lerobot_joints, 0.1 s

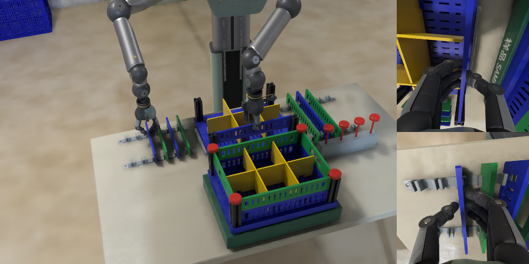R joints 83 63 -123 85 -51 0 14, 466 -481 61, 0 0 -100, -15 99 0, 14, tips 0 -17 145, 23 14 147, 0 15 147, -23 15 147. L joints 90 -11 -127 48 -61 26 -17, 613 -29 153, -3 0 -100, 99 15 -3, 2, tips 0 12 144, 23 -8 146, 0 -8 145, -23 -8 146. Torso joints 875. Base. Camera 1978 -349 1314, -76 5 -65, 11 99 -6
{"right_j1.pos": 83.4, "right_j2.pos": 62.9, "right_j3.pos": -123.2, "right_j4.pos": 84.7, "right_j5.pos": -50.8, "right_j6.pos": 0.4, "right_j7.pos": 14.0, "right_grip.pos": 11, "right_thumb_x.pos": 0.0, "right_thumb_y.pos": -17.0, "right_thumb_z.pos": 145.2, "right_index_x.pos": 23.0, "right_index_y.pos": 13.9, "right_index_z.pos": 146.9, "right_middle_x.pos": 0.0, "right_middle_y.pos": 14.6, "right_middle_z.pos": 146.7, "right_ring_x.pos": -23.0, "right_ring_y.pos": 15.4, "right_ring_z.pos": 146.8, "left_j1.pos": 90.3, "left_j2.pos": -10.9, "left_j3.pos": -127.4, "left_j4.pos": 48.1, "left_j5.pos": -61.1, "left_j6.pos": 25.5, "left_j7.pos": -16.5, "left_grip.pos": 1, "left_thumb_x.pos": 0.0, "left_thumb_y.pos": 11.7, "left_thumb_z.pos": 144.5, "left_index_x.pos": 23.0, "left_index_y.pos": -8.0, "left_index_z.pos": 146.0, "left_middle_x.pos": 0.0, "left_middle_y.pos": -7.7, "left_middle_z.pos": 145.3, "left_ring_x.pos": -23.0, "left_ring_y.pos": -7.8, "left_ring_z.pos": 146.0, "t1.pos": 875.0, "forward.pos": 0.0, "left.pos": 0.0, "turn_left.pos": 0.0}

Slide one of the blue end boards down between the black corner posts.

{"right_j1.pos": 83.3, "right_j2.pos": 62.9, "right_j3.pos": -123.2, "right_j4.pos": 84.7, "right_j5.pos": -50.6, "right_j6.pos": 0.3, "right_j7.pos": 13.9, "right_grip.pos": 3, "right_thumb_x.pos": 0.0, "right_thumb_y.pos": -11.0, "right_thumb_z.pos": 145.2, "right_index_x.pos": 23.0, "right_index_y.pos": 7.9, "right_index_z.pos": 146.9, "right_middle_x.pos": 0.0, "right_middle_y.pos": 9.6, "right_middle_z.pos": 146.7, "right_ring_x.pos": -23.0, "right_ring_y.pos": 9.9, "right_ring_z.pos": 146.8, "left_j1.pos": 87.0, "left_j2.pos": -12.6, "left_j3.pos": -129.4, "left_j4.pos": 43.9, "left_j5.pos": -59.3, "left_j6.pos": 25.6, "left_j7.pos": -17.4, "left_grip.pos": 0, "left_thumb_x.pos": 0.0, "left_thumb_y.pos": -14.7, "left_thumb_z.pos": 129.7, "left_index_x.pos": 23.0, "left_index_y.pos": 7.5, "left_index_z.pos": 138.7, "left_middle_x.pos": 0.0, "left_middle_y.pos": 10.2, "left_middle_z.pos": 135.5, "left_ring_x.pos": -23.0, "left_ring_y.pos": 7.7, "left_ring_z.pos": 138.7, "t1.pos": 875.0, "forward.pos": -0.1, "left.pos": 0.0, "turn_left.pos": 0.0}
